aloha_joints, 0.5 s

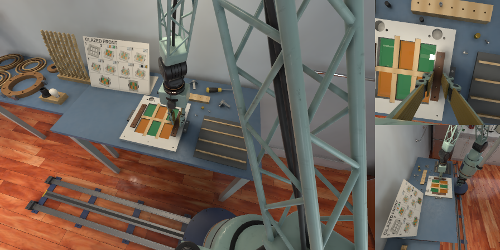R joints -39 38 124 1 18 39, 513 398 904, 0 0 -100, 0 -100 0, 29. Torso joints 164. Base. Camera 49 227 1581, 55 14 -82, 24 -97 0
[-0.688, 0.665, 2.160, 0.015, 0.316, 0.678, 0.16, 0.164, 0.000, 0.000, 0.000]

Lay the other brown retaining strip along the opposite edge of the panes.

[-0.687, 0.651, 2.158, 0.021, 0.332, 0.671, 0.19, 0.163, 0.000, 0.000, 0.000]
